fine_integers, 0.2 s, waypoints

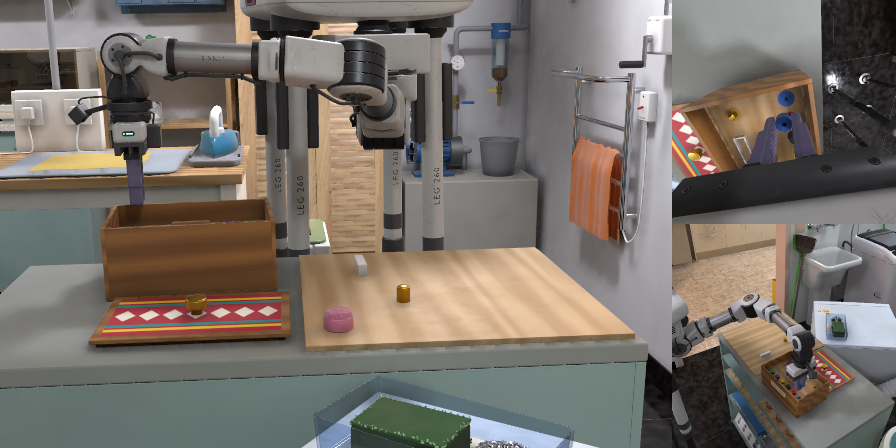R 485 -501 136, -1 1 -100, -99 12 1, 20. Base. Camera 1835 -526 390, -94 25 -23, 26 97 -2
48544,-50113,13556,-20828,23515,138,1972,0,0,0

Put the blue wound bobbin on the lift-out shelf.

47813,-51047,11034,-20853,23529,135,42,23,-30,2
